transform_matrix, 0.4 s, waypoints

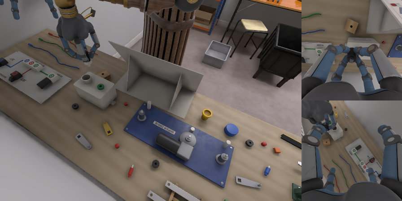R 567 9 337, 12 66 -74, 75 -55 -37, 195, tips 0 -110 179, 109 0 179, 0 109 179, -109 0 179. L 430 210 197, 0 0 -100, -99 15 0, 24, tips 0 21 178, 22 0 179, 0 -22 178, -22 0 178. Base. Camera 430 844 644, -29 -51 -81, -90 44 4
right matrix: 0.656 0.745 0.120 0.567 0.509 -0.554 0.659 0.009 0.557 -0.371 -0.743 0.337; gripper: 0.195; thumb: 0.000 -0.110 0.179; index: 0.109 0.000 0.179; middle: 0.000 0.109 0.179; ring: -0.109 0.000 0.179
left matrix: -0.150 -0.989 -0.001 0.430 -0.989 0.150 -0.001 0.210 0.001 0.001 -1.000 0.197; gripper: 0.024; thumb: 0.000 0.021 0.178; index: 0.022 0.000 0.179; middle: 0.000 -0.022 0.178; ring: -0.022 0.000 0.178
base: 0.000 0.000 0.000

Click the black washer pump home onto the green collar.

right matrix: 0.656 0.745 0.121 0.567 0.509 -0.554 0.659 0.009 0.558 -0.370 -0.743 0.337
left matrix: -0.563 -0.826 0.004 0.445 -0.826 0.563 0.002 0.237 -0.003 -0.002 -1.000 0.206; gripper: 0.009; thumb: 0.000 -0.006 0.160; index: -0.019 -0.001 0.149; middle: 0.001 0.018 0.149; ring: 0.016 0.000 0.150
